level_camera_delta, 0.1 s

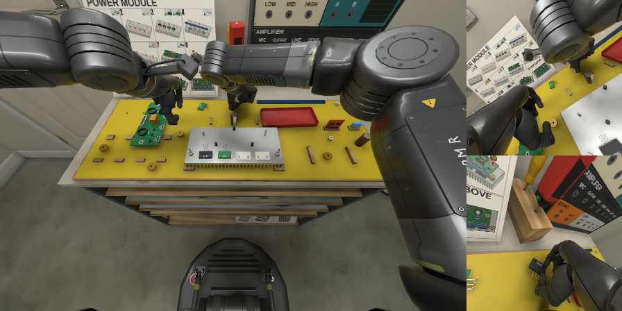R 20 384 455, 0 100 0, 63 0 77, 8, tips 18 30 107, 18 62 108, 6 45 62, -10 42 56, -22 41 51. L -148 297 320, 2 100 -1, -1 -1 -100, 17, tips 17 -24 106, 17 -70 108, 6 -43 74, -10 -40 66, -22 -39 60. Base. Head 0 45. Camera 410, 0 84 54, 100 0 0

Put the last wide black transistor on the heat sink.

R502463490500481501492t500506497i501493497m500499500r500500500l500500500 L460485533501499501501t500501500i500500500m500500500l500500500 B500500500
